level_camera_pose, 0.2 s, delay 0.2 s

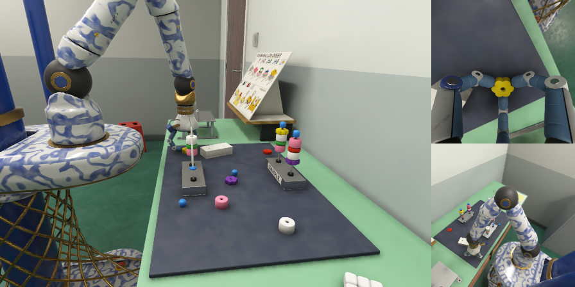R -105 340 830, 0 100 0, -52 -1 85, 32, tips 0 -24 132, 21 12 132, -21 12 132. Base. Camera 353, 1 35 94, 100 -2 0
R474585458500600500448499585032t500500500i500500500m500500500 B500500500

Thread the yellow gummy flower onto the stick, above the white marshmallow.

R474580457500600500448499585017t500503498i494497496m505497497
